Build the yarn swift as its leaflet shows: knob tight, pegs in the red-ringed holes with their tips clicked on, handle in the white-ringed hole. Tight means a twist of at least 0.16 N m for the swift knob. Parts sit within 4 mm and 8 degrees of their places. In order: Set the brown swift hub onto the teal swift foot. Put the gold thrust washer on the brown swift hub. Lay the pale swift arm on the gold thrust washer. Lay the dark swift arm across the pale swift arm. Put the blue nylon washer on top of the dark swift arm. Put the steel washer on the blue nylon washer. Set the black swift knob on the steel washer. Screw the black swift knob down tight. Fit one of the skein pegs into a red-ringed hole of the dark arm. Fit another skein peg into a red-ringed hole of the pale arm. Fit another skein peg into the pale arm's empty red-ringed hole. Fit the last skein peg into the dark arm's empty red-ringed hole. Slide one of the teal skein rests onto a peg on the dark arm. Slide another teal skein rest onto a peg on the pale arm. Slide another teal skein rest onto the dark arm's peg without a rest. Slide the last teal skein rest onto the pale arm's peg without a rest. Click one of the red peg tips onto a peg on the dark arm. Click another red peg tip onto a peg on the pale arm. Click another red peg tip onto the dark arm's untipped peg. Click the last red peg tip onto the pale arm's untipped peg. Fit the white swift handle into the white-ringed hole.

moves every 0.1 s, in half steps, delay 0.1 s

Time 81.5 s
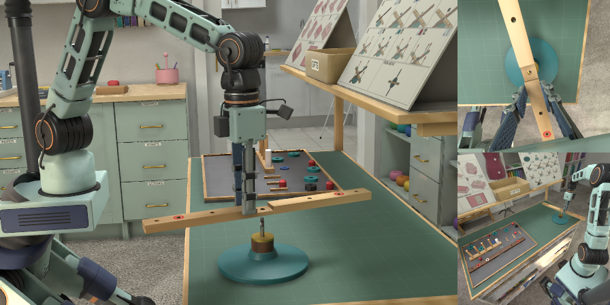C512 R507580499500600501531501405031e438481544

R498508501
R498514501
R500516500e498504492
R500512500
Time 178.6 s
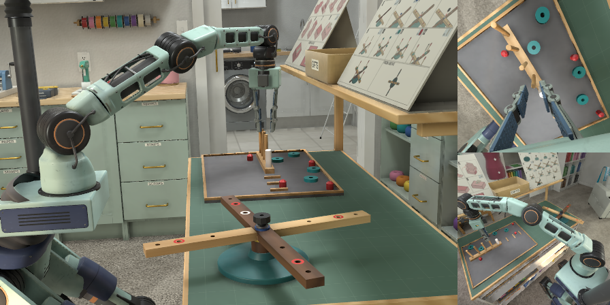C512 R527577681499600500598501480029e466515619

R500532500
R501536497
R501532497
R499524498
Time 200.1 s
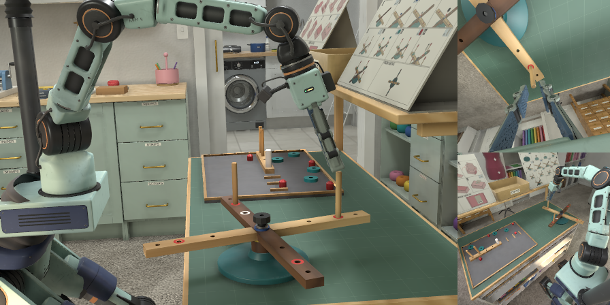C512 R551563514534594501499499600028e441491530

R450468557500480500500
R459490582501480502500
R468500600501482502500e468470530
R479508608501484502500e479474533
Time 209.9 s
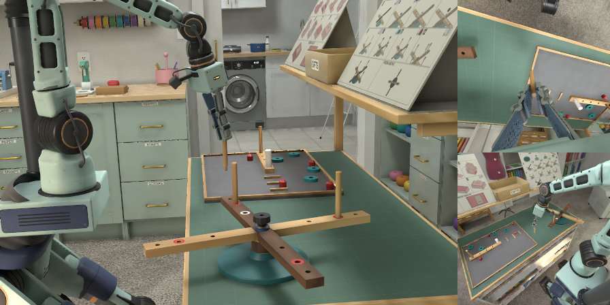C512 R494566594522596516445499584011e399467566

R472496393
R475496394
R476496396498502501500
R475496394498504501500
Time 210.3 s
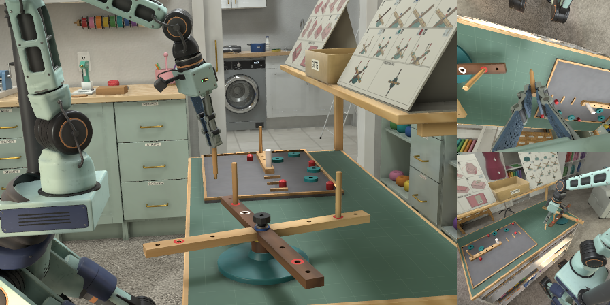C512 R489565572523596516446499584011e390469557

R477496393e480508479
R479500392498504501500e486508480
R480500396e493506486
R479500394499502498500e499502489
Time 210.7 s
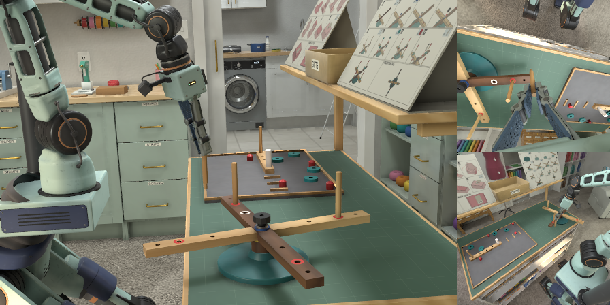C512 R483565546523596515449499586011e385471552

R481502393499504498500e507502487
R481504393e505508470
R483504396499502498500e502514456
R484506394499504498500e500518448
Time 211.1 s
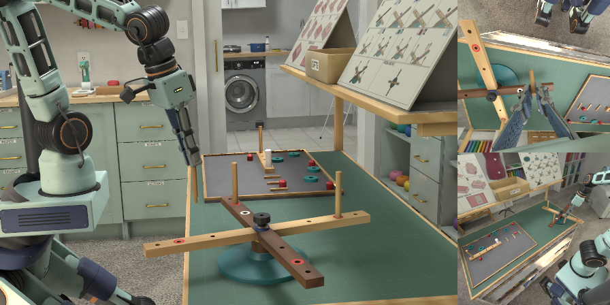C512 R480565526524596515450499587011e386472548

R485508391499504498500e500524442
R486508393
R487510395499504498500
R490510415
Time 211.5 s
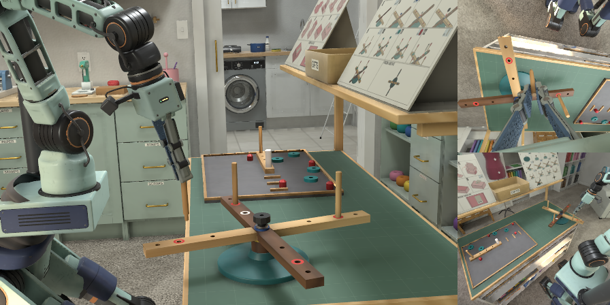C512 R477567502526595516451498587011e385477534

R493508438
R498504470
R500500491
hold
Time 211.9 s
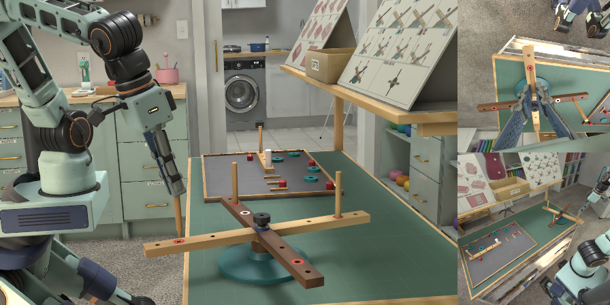C512 R476569488526595516453499588011e385483525

hold
R497502499
R496502497
R497504499
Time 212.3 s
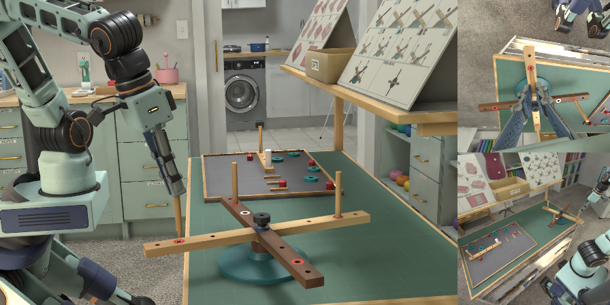C512 R475569488526595515453499588011e385483525

R500504500
R500508500
R500514500
R500518500
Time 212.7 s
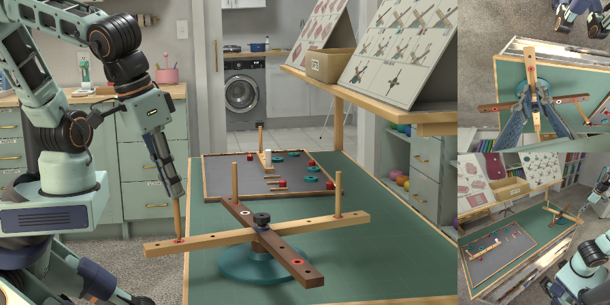C512 R475570488526595515453499588011e385483525

R500518500
R499518498501500497500
R496516497502500495500
hold
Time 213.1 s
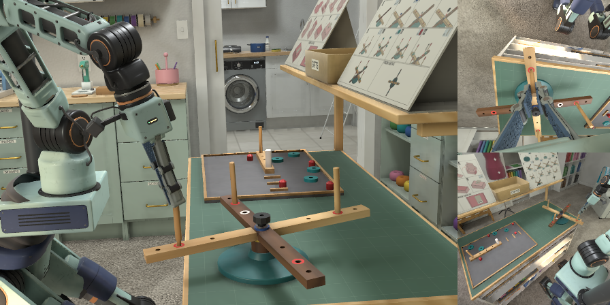C512 R475574488527595515453499588011e383484523

R498504501
hold
hold
R496510497502500495500
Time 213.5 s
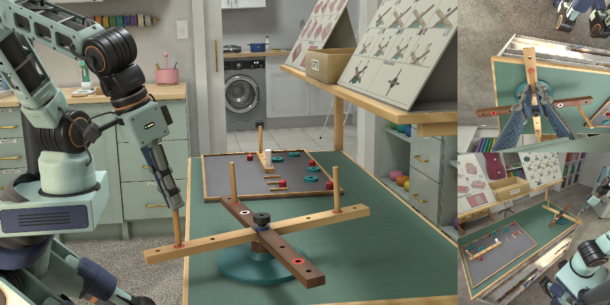C512 R474574488529595516453500588011e383485523

R494518496503500492500
R494518496
R497516499501500497500
R497512499
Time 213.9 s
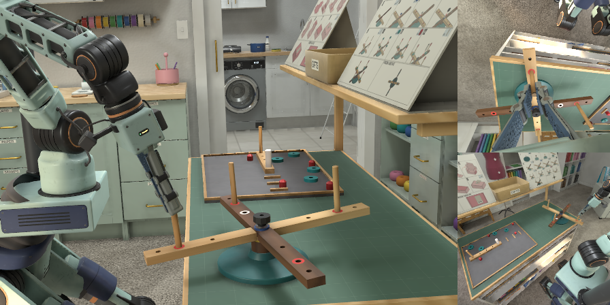C512 R474577487533593517453501588011e380486522

hold
hold
R503500501498500505500
R506490504497500508500
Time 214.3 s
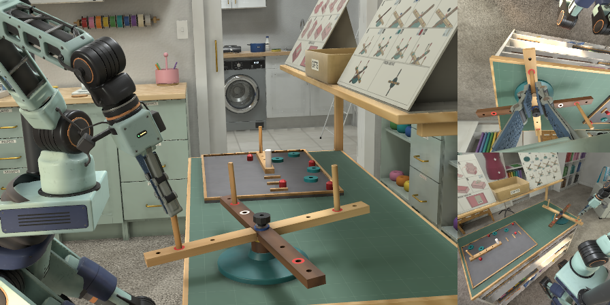C512 R473577487534593517453501588011e379487522

R509484504497500511500
R509484504497500508500e529484512
R507490501498500505500e520488508
R503496501499500503517
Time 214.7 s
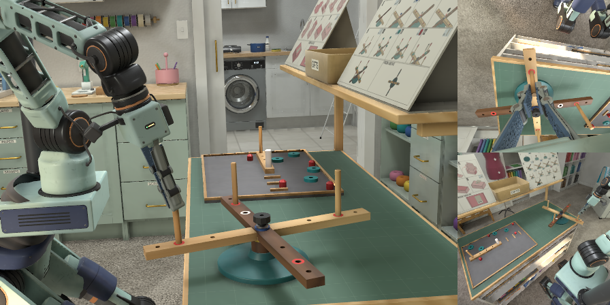C512 R475574488527595515453499588011e385483524

hold
hold
hold
R502496499
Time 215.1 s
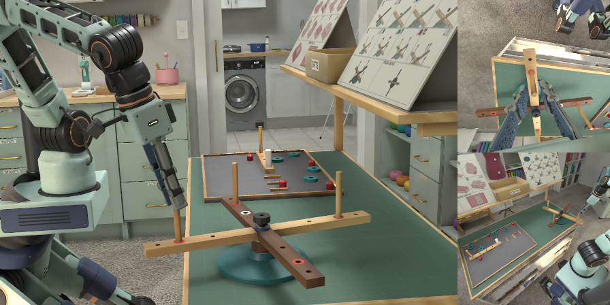C512 R475574488526595515453499588028e385483524

R502478499
R507454501
R518426504
R535408511499500503500
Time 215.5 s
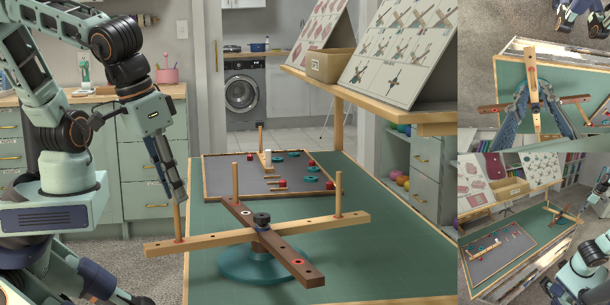C512 R476567488526595515453499588028e386482526

R552416532
R564436555499500503500
R562460578499498503500e541478535
R554480593
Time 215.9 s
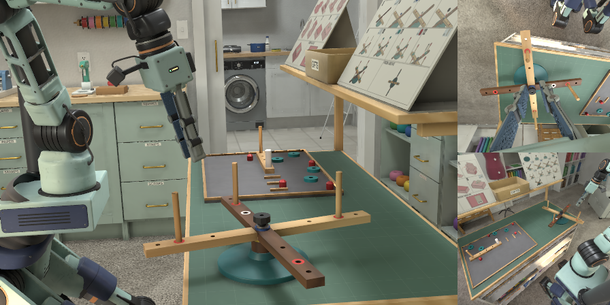C512 R486552495525596514453499588028e392479529

R543494602500496500500
R534502606
R527508610502496499500
R524510613502496499500
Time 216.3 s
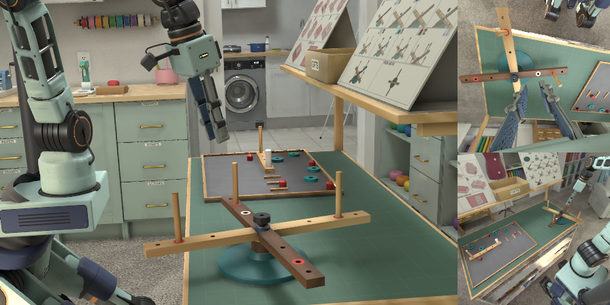C512 R495549516523596514451499587028e397474540

R520512609502496499500e507480557
R519514612501496497500e505484554
R517516613501496497500
R515516609504496498500
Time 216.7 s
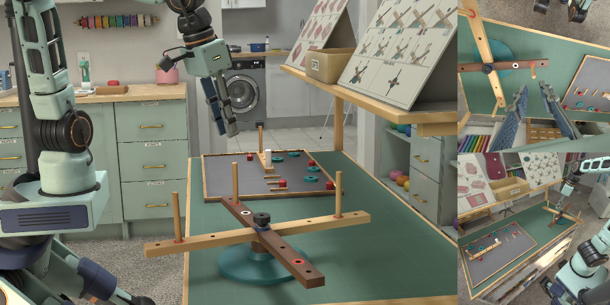C512 R499552541524596515449500586028e399469552

R514516612504496498500
R512518611504496498500
R513518613503496496500
R514518612503494496500
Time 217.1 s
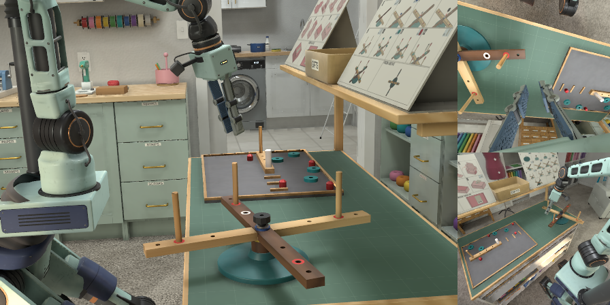C512 R502556568525596516446499584028e400468559

R513516610
R512518611502496499500
R512518611504496498500
R513518610504496498500
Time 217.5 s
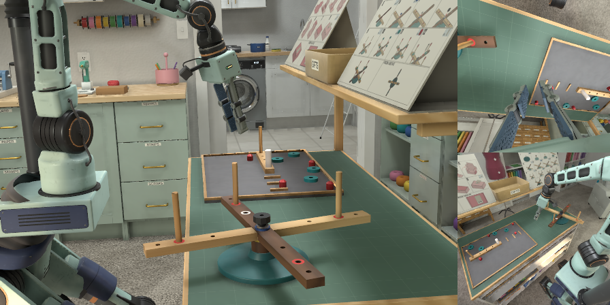C512 R505560592525595517444500583028e405467568

R514518612503494496500
R514518612
R515516609502496499500
R516516611504496498500e523510580
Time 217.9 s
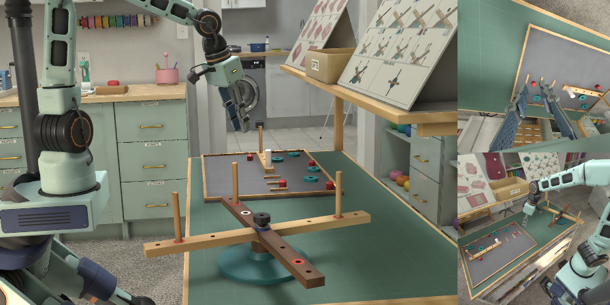C512 R507564613526595519442500581028e409467579

R517516613503496496500
R517514613503496496500
R520514609502496499500
R521514611502496499500
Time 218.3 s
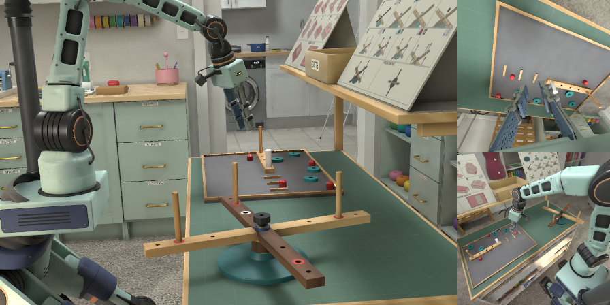C512 R510567637526594520439500579028e414470596

R521514611503496496500
R521514611503496496500e522536570
R521512608504494498500e523540571
R522512610e526544568
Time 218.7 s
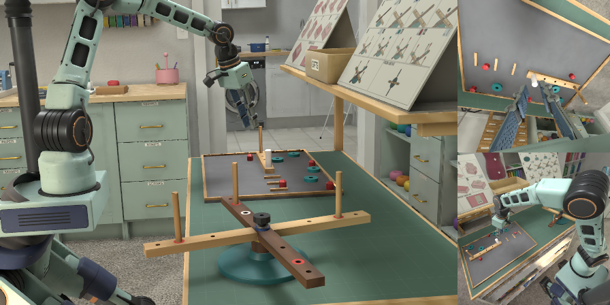C512 R514570661527594522437500578028e419477613

R522512610503496496500
R522514610503496496500
R522512610504496498500
R522514610504496498500
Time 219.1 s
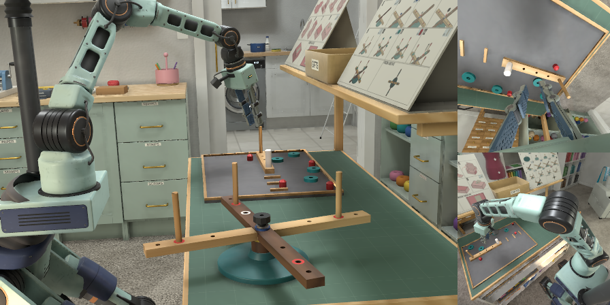C512 R519573688527593524434500576028e427492630

R521514611503496496500
R519512607503496496500
R514510589
R513506561502498499500
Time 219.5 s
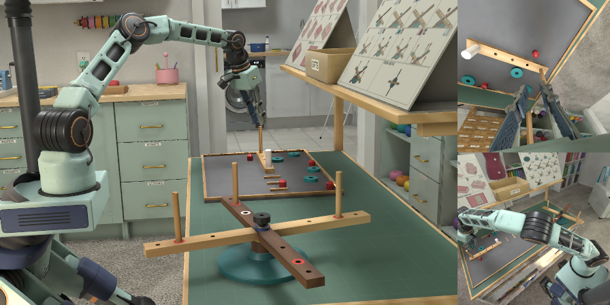C512 R523576709527593525433500574028e434504639

R507502530
R503500510
R501498502504498498500
R500498500
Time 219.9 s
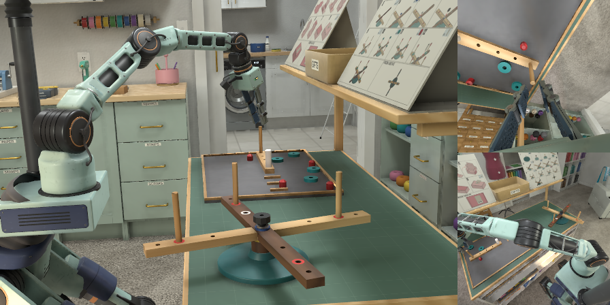C512 R524577717527593525432500573028e439512642

hold
hold
R500516500
R500530500e494510510
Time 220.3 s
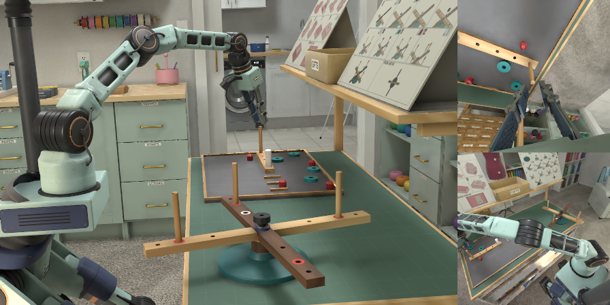C512 R524577717527592527431499573028e438511642

R498536501
R497532499
R499524498
R500520500
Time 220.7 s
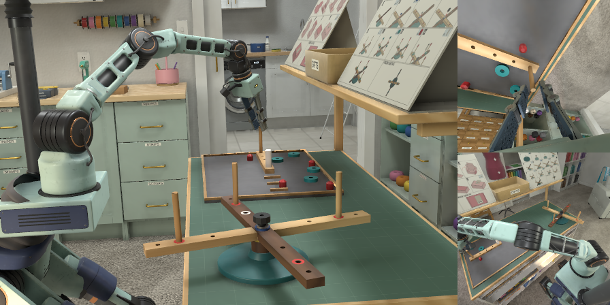C512 R524583717527592526431499573028e437512643

R500510500
R500504500
R500500500
R500500500500500500472
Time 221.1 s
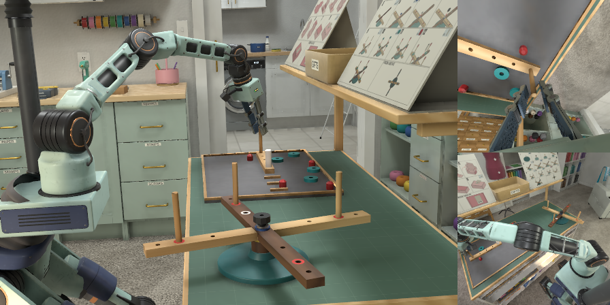C512 R524586717527592527431499573028e437513644

hold
hold
hold
hold
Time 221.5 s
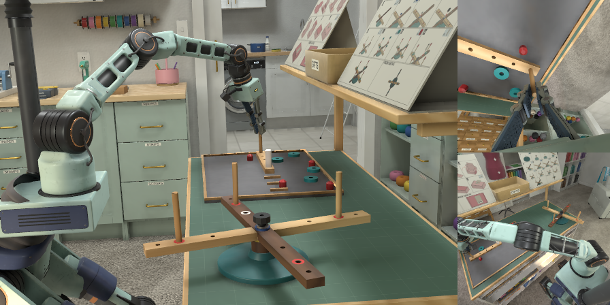C512 R524586717527592527432499573011e437513644

hold
hold
hold
R500492500
R500484500
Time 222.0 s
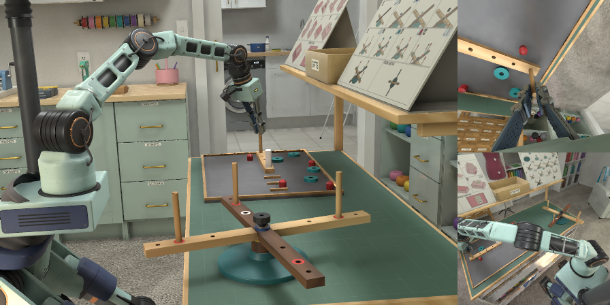C512 R524586717527592527431499573011e437512643

R500474500
R501464497
R499452480
R497446459500502500500
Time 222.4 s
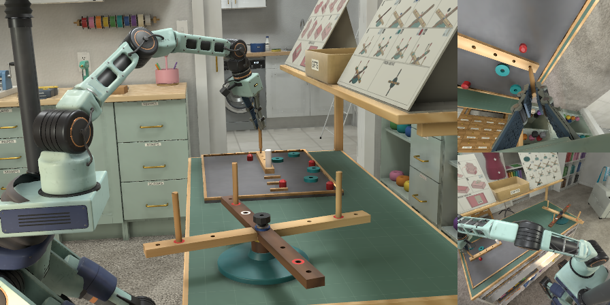C512 R524581717527592527431499573011e437511643

R495444433502504499500
R493450412501504497500
R491458399501504497500e456424448
R492466396500504500500e462434448
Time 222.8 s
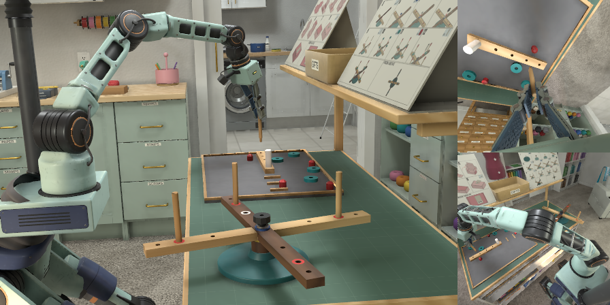C512 R523569704529592527433499574011e431497635

R493470394500504500500e466440443
R496474394499504498500
R496478394499506498500
R495478390500506500500
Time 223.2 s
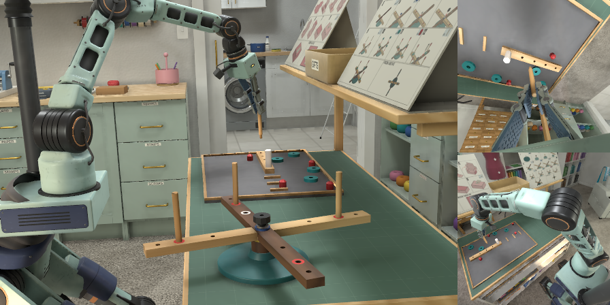C512 R522562678532591528435499576011e422481618

R495480390500506500500
R497484394499504498500
R496488392499504498500
R499488393500506500500e480478443
